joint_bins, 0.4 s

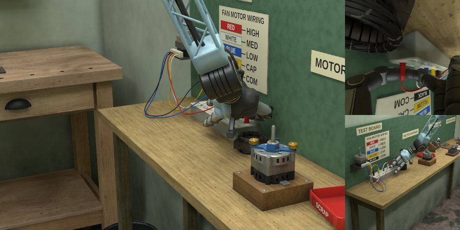R joints 52 82 24 79 -102 -32 -64, 830 -309 60, 72 40 -57, -49 87 -1, 6, tips 0 -16 156, 30 110 169, 0 13 159, -30 110 169. Torso joints 795. Camera -238 -1357 522, 59 76 -29, 78 -62 -3

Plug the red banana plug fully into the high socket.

129 124 129 132 129 129 127 0 128 128 128 128 127 128 128 128 128 128 127 128 128
